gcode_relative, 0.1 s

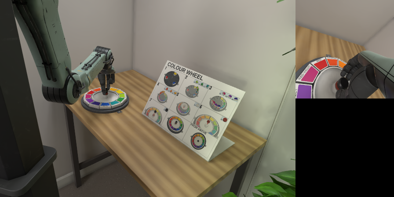R 625 71 74, 0 -1 -100, 97 24 0, 38, tips 20 28 149, 31 85 150, 8 84 150, -14 49 80. Base. Camera -385 -396 615, 86 19 -47, 25 -97 5

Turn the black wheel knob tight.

G91 G1 X0.0 Y0.0 Z0.0 A0.0 B0.0 C6.3 S38.1
